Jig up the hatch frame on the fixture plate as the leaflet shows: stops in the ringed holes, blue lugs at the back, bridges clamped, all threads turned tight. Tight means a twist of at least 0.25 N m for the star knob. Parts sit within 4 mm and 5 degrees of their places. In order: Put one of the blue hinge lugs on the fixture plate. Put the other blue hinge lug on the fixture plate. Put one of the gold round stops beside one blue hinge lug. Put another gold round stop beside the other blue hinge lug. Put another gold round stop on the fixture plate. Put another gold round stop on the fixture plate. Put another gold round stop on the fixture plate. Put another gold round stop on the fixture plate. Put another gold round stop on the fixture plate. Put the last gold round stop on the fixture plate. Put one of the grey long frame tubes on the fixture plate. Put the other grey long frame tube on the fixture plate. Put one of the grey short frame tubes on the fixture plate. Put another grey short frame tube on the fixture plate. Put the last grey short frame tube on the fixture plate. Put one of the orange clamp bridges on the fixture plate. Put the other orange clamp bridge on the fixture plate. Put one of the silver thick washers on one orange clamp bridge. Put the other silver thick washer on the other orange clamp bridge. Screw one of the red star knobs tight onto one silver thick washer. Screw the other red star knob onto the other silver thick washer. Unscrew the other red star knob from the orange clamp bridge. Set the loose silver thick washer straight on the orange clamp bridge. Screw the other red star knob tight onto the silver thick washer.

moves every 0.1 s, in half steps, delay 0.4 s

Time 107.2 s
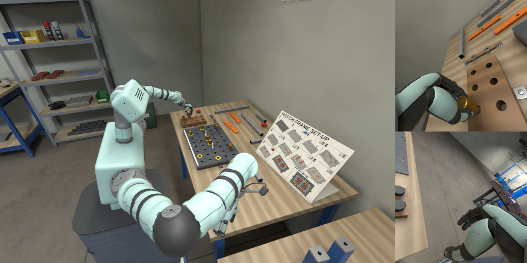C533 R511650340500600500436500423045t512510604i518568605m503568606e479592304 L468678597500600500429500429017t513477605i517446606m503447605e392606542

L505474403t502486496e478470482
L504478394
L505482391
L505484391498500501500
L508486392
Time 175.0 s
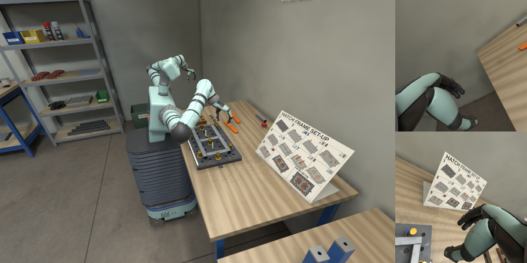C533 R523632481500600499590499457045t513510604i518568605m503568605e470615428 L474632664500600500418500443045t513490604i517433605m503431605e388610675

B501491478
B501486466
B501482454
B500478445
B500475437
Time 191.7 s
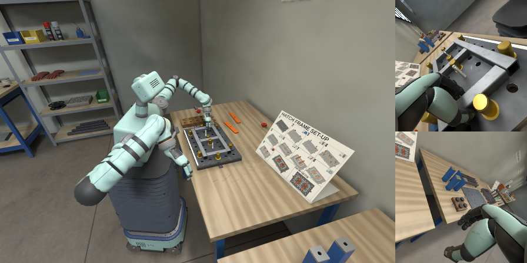C533 R474632383500600499570499429045t513510604i518568605m503568605e406615352 L501688552491600498475500597024t513480605i518444605m503444605e444617611

L497446499t500507500i500492500m500493500
L501430502500498500500t500506500i500494500m500493500
L514434513500490500500
L530450529500478500500t500502500
L553478548501460497500i500499500
L574502566501444497500
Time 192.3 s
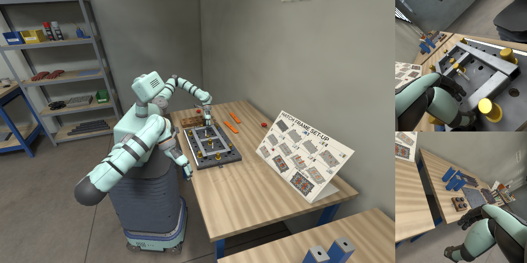C533 R474632383500600499570499429045t513510604i518568605m503568605e406615352 L501680552491600498475500597036t513486605i518437605m503437605e441615612

L585514574502438496500
L588520579504436495500
L588520579504434495500
L588520579504432495500e536508491
L588522579506432494500
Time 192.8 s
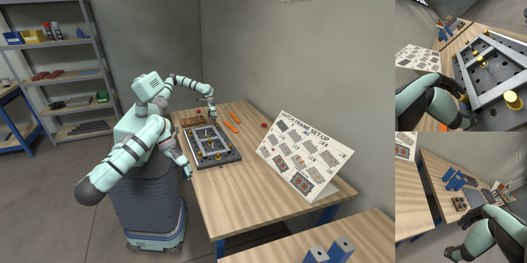C533 R474632383500600499570499429045t513510604i518568605m503568605e406615352 L515673564493600495443500582043t513489605i518433605m503432605e441614612

L590520578507434496500
L590522578507434496500
L589520576507434496500
L577522567505442497500
L562524552505454497500
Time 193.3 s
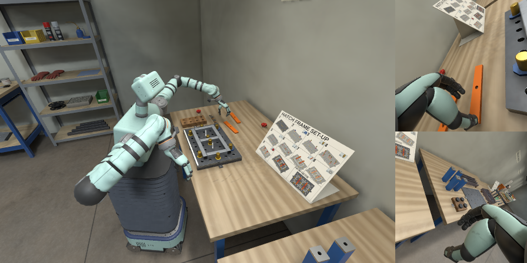C533 R474632383500600499570499429045t513510604i518568605m503568605e406615352 L540679586497600496406499533043t513489605i518433605m503432605e452618609

L538520534505470497500
L516514516505486497500
L505506504503494498500
L500500500
hold
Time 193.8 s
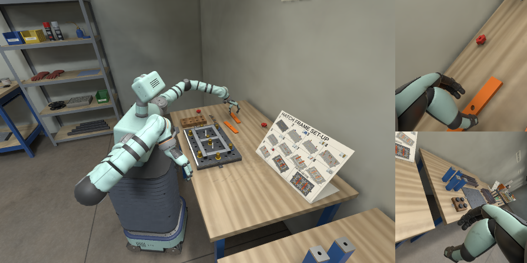C533 R474632383500600499570499429045t513510604i518568605m503568605e406615352 L561686604499600498402499482043t513489605i518433605m503432605e467624602

hold
L496508498e504498495
L496518498
L496530498
L495538498t500497500i500503500m500503500
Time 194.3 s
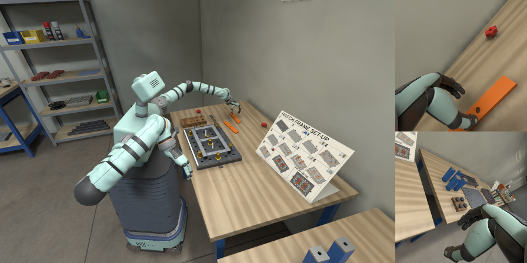C533 R474632383500600499570499429045t513510604i518568605m503568605e406615352 L563687605500600500403500477043t513489605i518433605m503432605e468624601

L495534498i500502500m500501500
L496522498502500499500t500492499i499505500m500502500
L497510499t499500500i499500500
Lt500494500i500504500m500503500
Lt501488498i500508499m500505499
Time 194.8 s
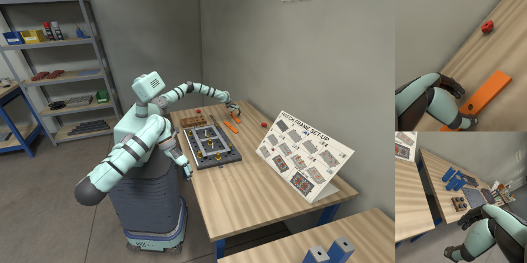C533 R474632383500600499570499429045t513510604i518568605m503568605e406615352 L562695605500600500403500478041t513488605i518434605m503434605e469627600

Lt501483497i500511498m500506499
Li500509498m500506499
L498500501500500500500t501486497i500509498m500505499
hold
Lt501486497i500510498m500504499
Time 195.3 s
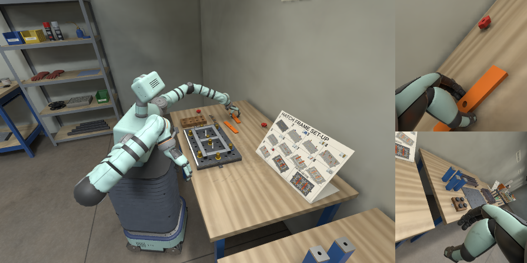C533 R474632382500600499570499429045t513510604i518568605m503568605e406615352 L562697605500600501403500478029t513481604i518440605m503438605e470628600

hold
Lm500505499
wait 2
L498486501
L497472499
L494448494500504500500
L485428486500510500500
L471420468499520498500
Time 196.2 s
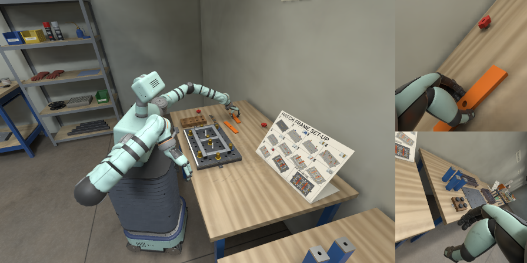C533 R474632383500600499570500429045t513510604i518568605m503568605e406615352 L562697605500600501403500477025t513479604i518442605m503441605e470627600

L456424454499530498500
L447432443500540500500
L442438434499544503500
L440442431498546501500
L436450428498548501500
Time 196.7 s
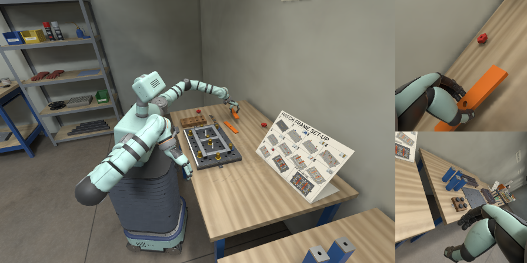C533 R474632383500600499570499429045t513510604i518568605m503568605e406615352 L556681599501600501400501492025t513479604i518442605m503441605e461620605

L433464426498548501500
L431478422498546501500
L430488420498546501500
L430492420498546501500
L429496419499548503500
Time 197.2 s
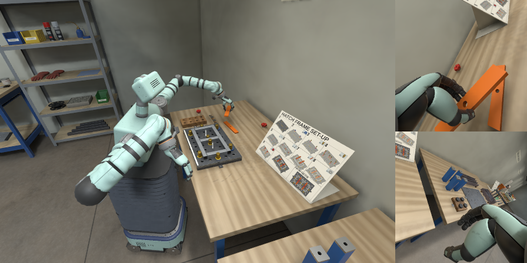C533 R474632383500600499570499429045t513510604i518568605m503568605e406615352 L540668580501600501406501535025t513479604i518442605m503441605e448615609

L427496420499548503500
L427500420498546501500
L430506420498546501500
L430510420499548503500
L431512422499546503500
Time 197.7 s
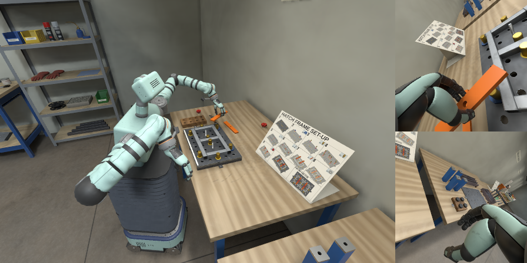C533 R474632383500600499570499429045t513510604i518568605m503568605e406615352 L521668558501600501430500571025t513479604i518442605m503441605e442613611

L438516431498540501500e526502492
L449518446498532501500e528500489
L467516466498520501500
L484512484498510501500
L494504494
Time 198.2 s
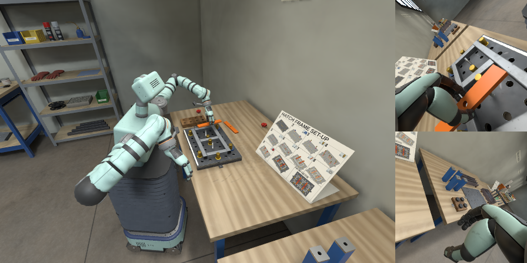C533 R474632383500600499570499429045t513510604i518568605m503568605e406615352 L503672538501600500465500594025t513479604i518442605m503441605e446614610

hold
hold
L496498500501498497500
L495502498504498495500
L496504500
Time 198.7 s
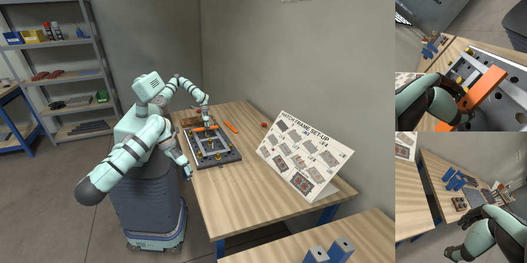C533 R474632383500600499570499429045t513510604i518568605m503568605e406615352 L499676533500600500474500597025t513479604i518442605m503441605e448614609

L498506501501500497500
L498512501
L497518499
L497518499
L497516499
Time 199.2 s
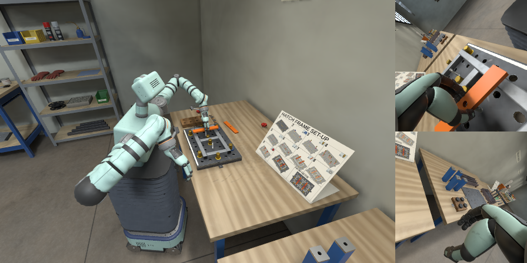C533 R474632383500600499570499429045t513510604i518568605m503568605e406615352 L499678533502600501473499596025t513479604i518442605m503441605e448615609

L497508499
hold
hold
L498498501t501492498i499505499m501502499
Lt501500500i500501500m500501500
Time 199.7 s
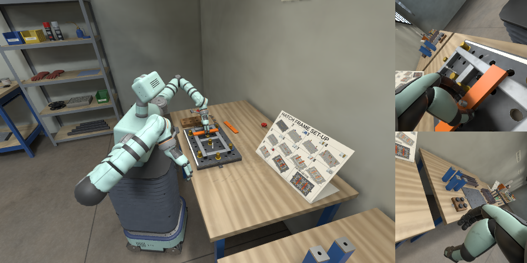C533 R474632383500600499570499429045t513510604i518568605m503568605e406615352 L499683533503600501473499596025t513479604i518442605m503441605e450616609

Lt500501500i500499500m500499500
L498496501t500502500i500498500m499498500
L498486501t500502500i500498500m500497500
L500470500500498500500t500499500i500501500m500499500
L506454506500492500500t500506500i500495500m500495500
L517446513500482500500t500507500i500494500m500495500
L543458531500460500500m500495500
L567478549498438501500i500497500
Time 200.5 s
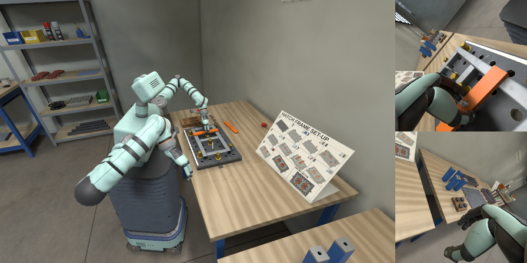C533 R474632383500600499570499429045t513510604i518568605m503568605e406615352 L499679533503600502472499596030t513482604i518440605m503438605e449615609

L585494565498420501500i500498500
L596502572500410500500
L599504573500408500500
L597508569499408498500e543500483
L593522567501406497500e556506477
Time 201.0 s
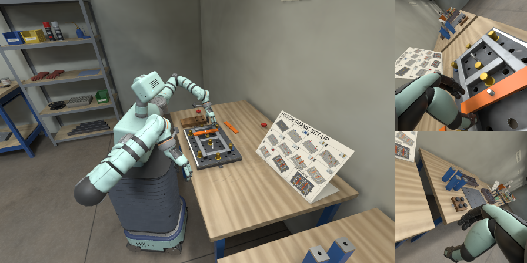C533 R474632383500600499570499429045t513510604i518568605m503568605e406615352 L513672543501600501433499574043t513488604i518433605m503433605e446614610

L589538564501408497500
L574550554501420497500
L557554544502436496500
L534542527502458496500
L514524513501480497500
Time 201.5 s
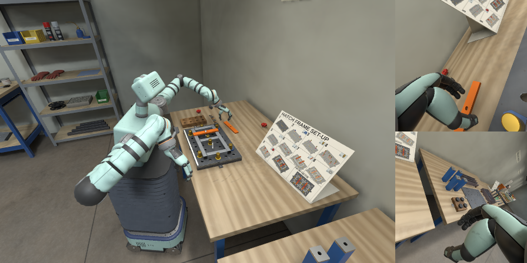C533 R474632383500600499570499429045t513510604i518568605m503568605e406615352 L540678562498600500400498496043t513489604i518432605m503433605e459616605

L502510503
L498502501502498499500
hold
hold
L498508501
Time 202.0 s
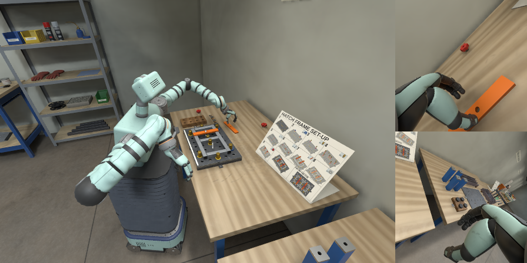C533 R474632383500600499570499429045t513510604i518568605m503568605e406615352 L548687569500600499407499463043t513489604i518432605m503433605e467620601

L497518499
L497530499
L497538499t500497500i500503500m500502500
L497534499i500502500m500501500
L497522499t500492499i499505500m500502500
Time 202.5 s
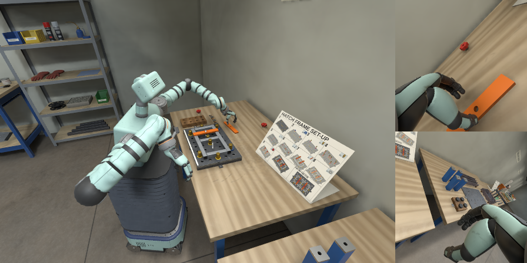C533 R474632383500600499570499429045t513510604i518568605m503568605e406615352 L548690569500600500407500463043t513489604i518432605m503433605e468621600

L497510499t499498500i500503500m500503500
Lt500495500i500504500m500502500
Lt500490499i500509499m500504500
Lt501484497i500512498m500505499
Lm500505499
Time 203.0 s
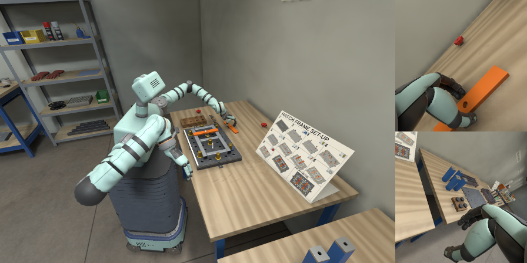C533 R474632383500600499570499429045t513510604i518568605m503568605e406615352 L548697568500600500407500462036t513483604i518435605m503435605e470625600

L499500503t501485496i500509498m500506499
hold
Li499510498
hold
hold
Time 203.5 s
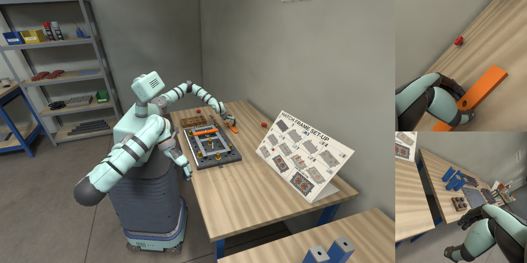C533 R474632382500600499570500429045t513510604i518568605m503568605e406615352 L548697568500600500407500462026t513479604i518441605m503440604e470625600

L498486501
L498470501
L497444499
L495422496501504497500e489470504
L486416480501514497500e483466503
L477422463500526500500
L468434443501542502500
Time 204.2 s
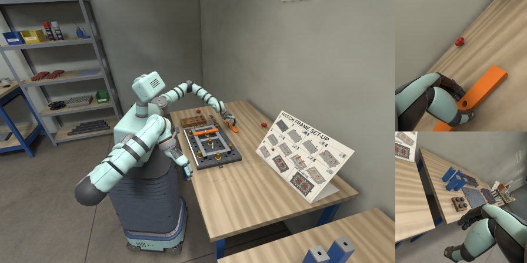C533 R475632383500600499570500429045t513510604i518568605m503568605e406615352 L548694568499600500407499463025t513479604i517441605m503440605e468622601

L459442427500554500500
L452448419500560500500
L450456416498560501500
L450470411498560501500
L448482408498562501500
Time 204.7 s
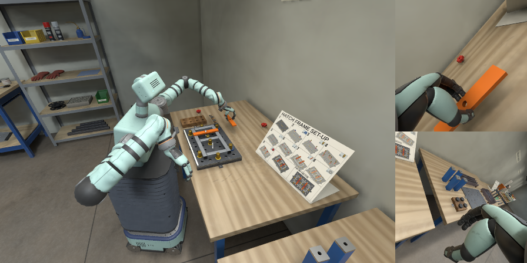C533 R474632383500600499570499429045t513510604i518568605m503568605e406615352 L542674556501600501400501492025t513479604i517441605m503440605e462615603

L447490406498562501500
L446496404498562501500e527498483
L444500405500562500500e535500476
L445504407500562500500e542508472
L445510407498562501500e548514466
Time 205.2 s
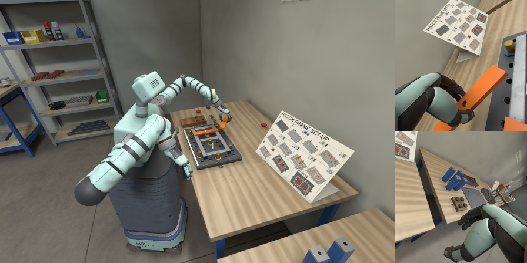C533 R474632383500600499570499429045t513510604i518568605m503568605e406615352 L528667532501600500412501548025t513479604i517441605m503440605e463614602

L448514408498560501500e553516459
L454520418498552501500e552520457
L462522437498542501500
L476518461498528501500
L487512482498514501500
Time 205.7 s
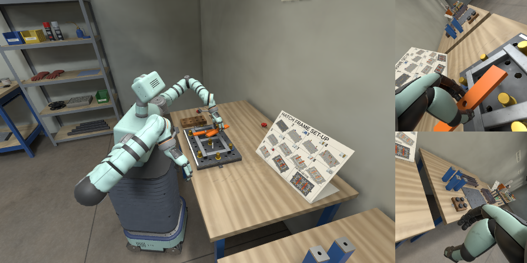C533 R474632383500600499570499429045t513510604i518568605m503568605e406615352 L515670509501600500448500586025t513479604i517441605m503440605e474616594

L493504495
L496498500
hold
hold
L497498499499500498500
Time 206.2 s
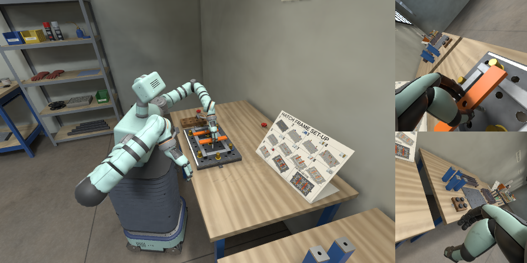C533 R474632382500600499570499429045t513510604i518568605m503568605e406616352 L509675497500600500474500597025t513479604i517441605m503440605e481620588

L495502498500500496500
L496504500
L498506501
L498512501
L497518502
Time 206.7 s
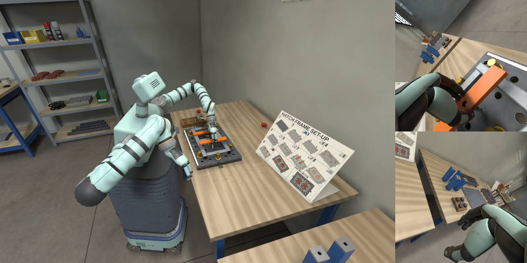C533 R474632382500600499570500429045t513510604i518568605m503568605e406616352 L509676496502600499474501597025t513479604i517441605m503440605e481620588

L497520502
L498516501
L497508499
hold
hold
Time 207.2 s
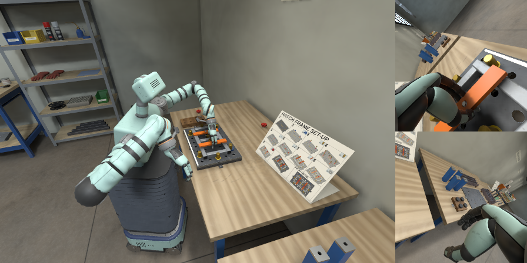C533 R474632382500600499570500429045t513510604i518568605m503568605e406616352 L509681497502600499474501597025t513479604i517441605m503440605e481623588

hold
L497498502500498500500t500493499i500505499m500502499
Lt500499500i500500501m500501500
Lt500501500i500499500m500499500
L498496501t500502500i500498500m500498500
L498484501t501502500i500498499m500497500
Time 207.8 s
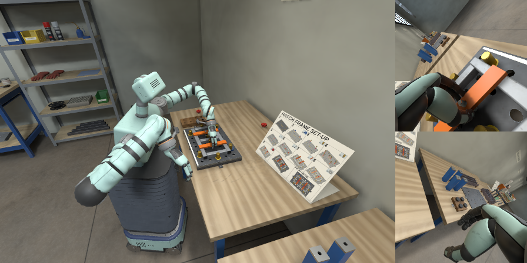C533 R474632382500600499570500429045t513510604i518568605m503568605e406615352 L508683496502600499474501596025t512479604i517441605m503440605e482624588

L499470503t501503500i500497500m500497500
L499454510500498500500t500505500i500496500m500497500
L499446523500492500500t500505500m500497500
L500456553500480500500
L501474582500468500500i500499500m501499500
L503490604498460501500
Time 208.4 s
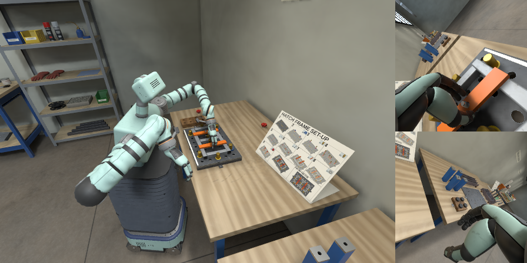C533 R474632382500600499570500429045t513510604i518568605m503568605e406615352 L509679497502600499473501596032t513482604i517437605m503437605e480621589

L504500617499456503500
L504504622501454502500
L506504621503452501500
L506502621503452501500
L506498621501454502500
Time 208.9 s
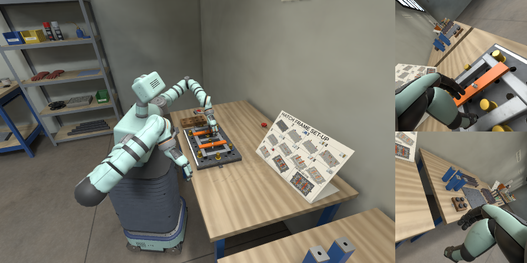C533 R474632382500600500570500429045t513510604i518568605m503568605e406616352 L509671517502600499448502586039t513486604i518435605m504434605e461616604

L504498622501454502500
L504498622501452502500
L506500621501452502500
L506504621502452499500
L505514619502452499500e464500502
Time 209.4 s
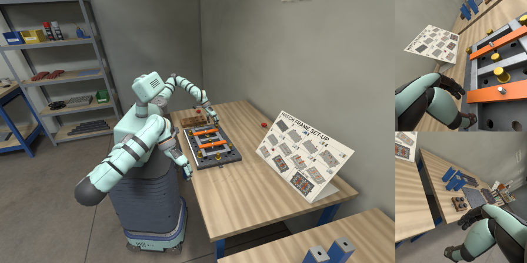C533 R474632383500600500570500429045t513510604i518568605m503568605e406615352 L511672550501600500416501555039t513486604i518435605m504434605e436613612

L504524617501454502500
L506530616501454502500
L505534614503452501500
L503536599502458499500
L503536579502468499500
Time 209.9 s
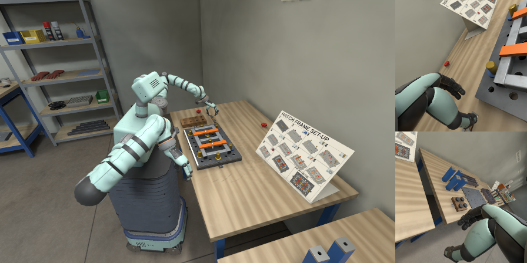C533 R474632383500600499570499429045t513510604i518568605m503568605e406615352 L513675583501600499401501512039t513486604i518435605m504434605e423611613

L503528549502480499500
L499518523502490499500
L499506507
L498500501
hold
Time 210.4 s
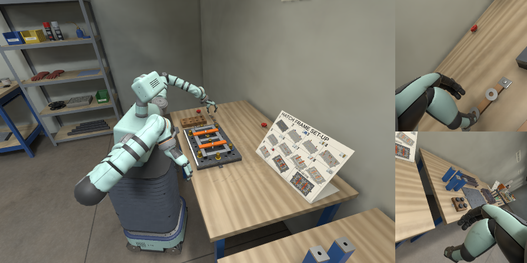C533 R474632383500600499570499429045t513510604i518568605m503568605e406615352 L514685609500600499403500476039t513486604i518435605m504434605e424611613

hold
L499506498501500502500
L498518497
L498530497
L500536496t500497500i500503500m500502500
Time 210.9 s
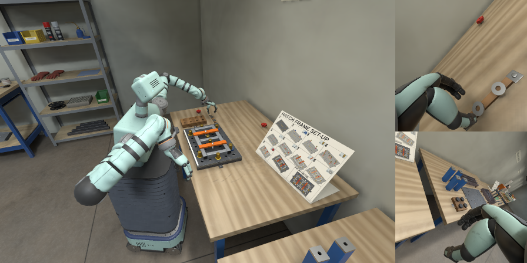C533 R474632383500600499570499429045t513510604i518568605m503568605e406615352 L514687611500600500404500473039t513486604i518435605m504434605e425611613

L501530497t500495500i500505500m500505500
L498522501
Lt500496500i500505500m500505500
L497500499t500497500i500505500m500505500
Lt500497500i500505500
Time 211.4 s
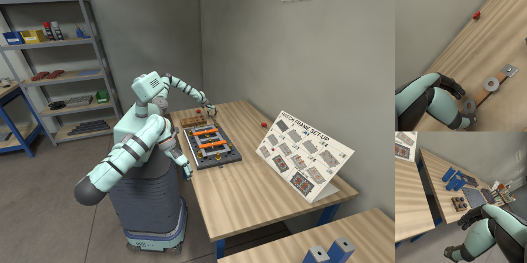C533 R474632383500600499570499429045t513510604i518568605m503568605e406615352 L514695610499600500404499473035t513485604i517437605m504436605e429613613

Lt500497500i500505500m500505500
Lt500496500i500505500m500505500
Lt500501500i501500500
Lt500499500i500502500m499500500
Lt500494499i500504499m500500499
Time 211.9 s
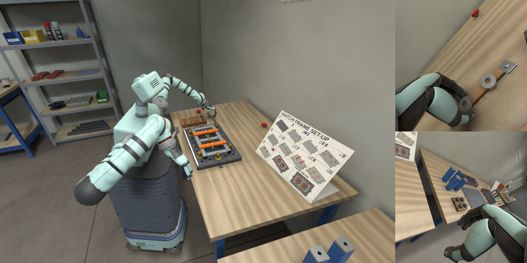C533 R474632383500600499570499429045t513510604i518568605m503568605e406615352 L514697610500600500404500473024t513480604i517444605m504443605e430613613

L498494501t501490498i499506498m500501499
L498484501t501491498
L498468497500502500500m500504499
L497446486500508500500i500505499
L492430474500518500500e468494500
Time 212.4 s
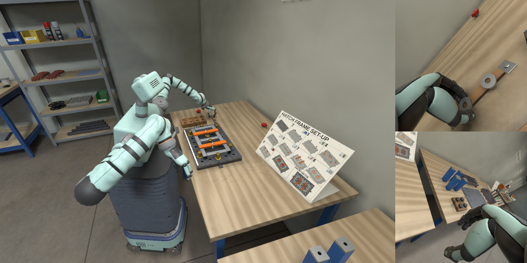C533 R474632383500600499570499429045t513510604i518568605m503568605e406615352 L514697611499600500404500473021t513479604i518446605m503445605e430613613

L489424451500532500500t500492498i500506499
L484424431500546500500t500491498
L482430419498554501500t500489498i500507498
L482434411498558501500m500504499
L481450405498560501500
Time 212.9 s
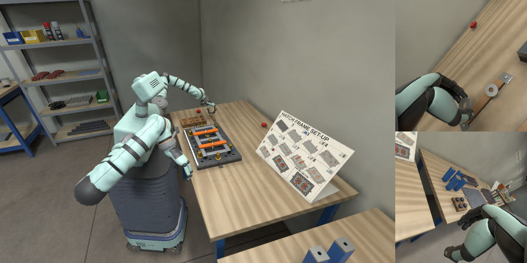C533 R474632383500600499570499429045t513510604i518568605m503568605e406615352 L513682605500600501401500487020t513479604i518446605m503445605e422611613

L478468400497560499500
L477482394497560499500
L476494389498560501500
L476502389498560501500
L476508389498560501500
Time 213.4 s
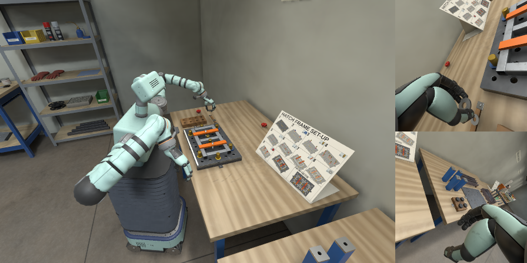C533 R474632383500600499570499429045t513510604i518568605m503568605e406615352 L508668580500600501408500540020t512478604i518447605m503445605e419610613

L477514391498560501500
L477520394498558501500
L479526406498552501500
L482530423498542501500
L487524452497526499500
